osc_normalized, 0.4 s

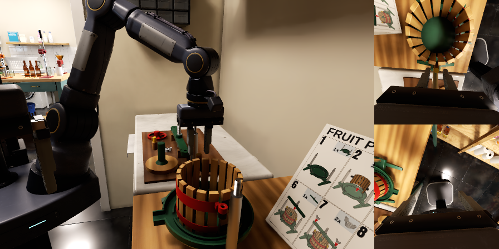R 445 26 279, 0 0 -100, 0 -100 0, 110. L 364 428 188, 0 0 -100, -48 -88 0, 32. Base. Camera 731 68 436, -71 62 -33, 65 76 1

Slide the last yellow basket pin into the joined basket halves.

[-0.002, 0.000, 0.001, 0.000, 0.000, 0.000, -1.00, -0.171, 0.041, 0.482, 0.006, 0.007, 0.032, 0.41, 0.000, 0.000, 0.000]
